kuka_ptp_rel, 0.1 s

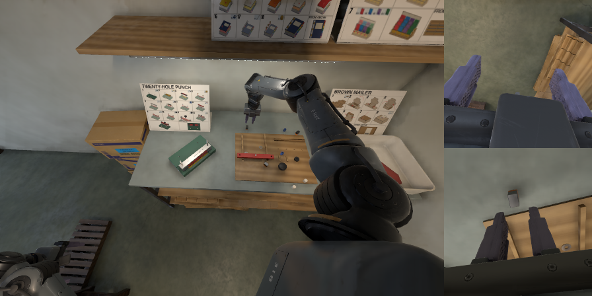R joints 84 62 -126 45 -57 26 -37, 430 -699 95, 0 1 -100, -88 -47 -1, 30. L joints 34 6 -3 74 19 -109 16, 603 304 151, 0 0 -100, 58 -82 0, 94. Torso joints 574. Base. Camera 199 -56 813, 30 -44 -85, -82 -57 0

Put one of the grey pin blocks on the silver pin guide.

R: PTP_REL {A1 -0.01, A2 0.04, A3 0.06, A4 0.14, A5 0.01, A6 -0.08, A7 0.07}
SET_base({forward 1.8, left -1.1, turn_left 0.00})
